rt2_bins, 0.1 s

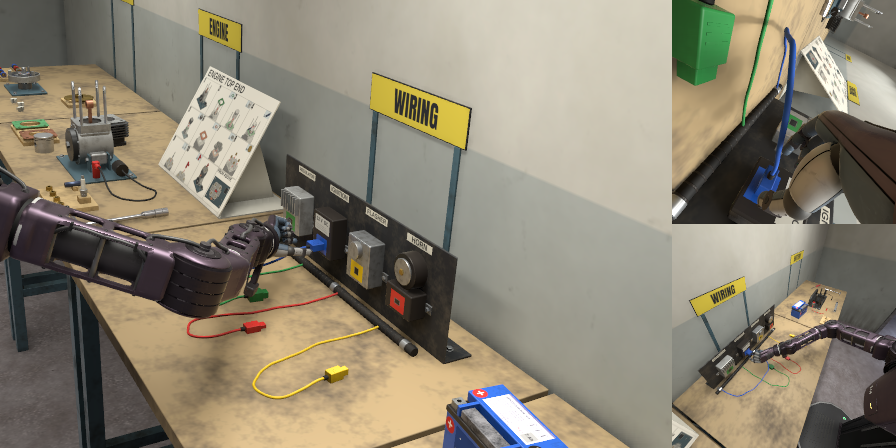R 654 8 862, 95 3 -32, -3 100 0, 28, tips 13 12 104, 12 69 105, 5 36 62, -8 33 55, -18 33 50. Base. Camera 3 -1223 1468, 47 80 -37, 87 -49 6

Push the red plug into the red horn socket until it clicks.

0 119 127 137 128 135 126 179 128 128 128 128 128 128 128 128 128 128 128 128 128 128 128 128 128 128
